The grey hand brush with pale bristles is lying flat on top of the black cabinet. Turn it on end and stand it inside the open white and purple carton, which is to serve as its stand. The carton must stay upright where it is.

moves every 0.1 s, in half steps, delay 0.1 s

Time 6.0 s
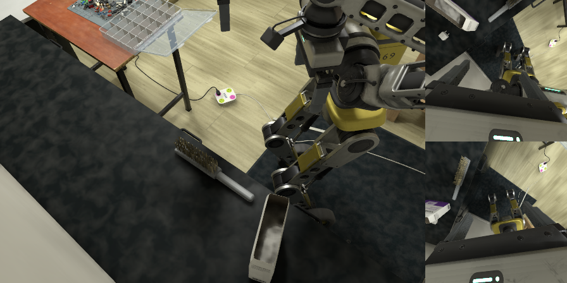C558 R496624413500600500491500600110e524582478 L535622353500600500492500600110e597591324

hold
R500504500 L500504500
R500512500e500512500 L500512500e500512500
R500524500e500526500 L500524500e500526500
R500534500e502538499 L500534500e500536500
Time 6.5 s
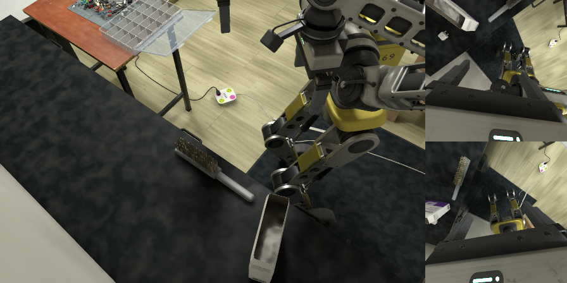C558 R496626413500600500492500600110e523583479 L535624353500600500492500600110e597592324

R500544500e500542500 L500544500e500542500
R500554500e497544503 L500554500e500546497
R500552500e497544503 L500552500e502546496
R500544500e498542501 L500544500e499542498
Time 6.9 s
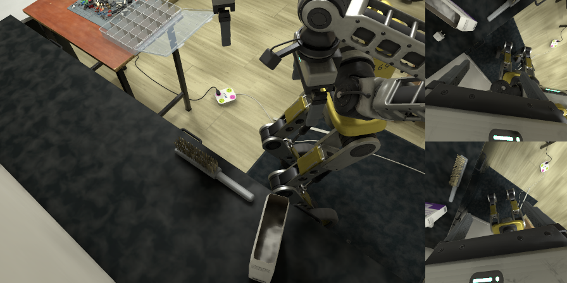C558 R496636413500600500491500600110e523592479 L535635353500600500492500600110e597601324

R500540500e500540500 L500540500e500540500
R500538500e500540500 L500538500e500540500
R500540500e500540500 L500540500e500540500
R500538500e502540499 L500538500e500540500
